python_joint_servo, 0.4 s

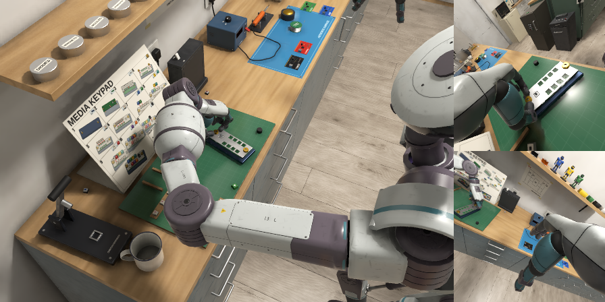R joints 102 132 -47 130 112 -70 12, 327 -561 405, 0 0 -100, 100 -9 0, 119, tips 21 -14 152, 30 130 154, 6 130 155. L joints 105 13 -86 74 111 -70 -63, 711 -167 39, 0 2 -100, 46 89 1, 8, tips 26 -38 133, 27 -77 135, 9 -55 79. Torso joints 439. Camera 262 696 1097, 27 -58 -77, -90 -43 1
right.servo_j([1.781, 2.298, -0.818, 2.263, 1.952, -1.227, 0.204])
right.gripper.move(0.119)
right.move_thumb(0.021, -0.014, 0.152)
right.move_index(0.030, 0.130, 0.154)
right.move_middle(0.006, 0.130, 0.155)
left.servo_j([1.837, 0.234, -1.504, 1.292, 1.934, -1.220, -1.107])
left.gripper.move(0.008)
left.move_thumb(0.026, -0.038, 0.133)
left.move_index(0.027, -0.077, 0.135)
left.move_middle(0.009, -0.055, 0.079)
torso.move(0.439)

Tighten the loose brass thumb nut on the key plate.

right.servo_j([1.779, 2.297, -0.815, 2.262, 1.951, -1.228, 0.205])
left.servo_j([1.868, 0.334, -1.570, 1.476, 1.767, -0.945, -0.618])
left.move_thumb(0.025, -0.039, 0.133)
left.move_index(0.026, -0.078, 0.135)
left.move_middle(0.009, -0.055, 0.089)
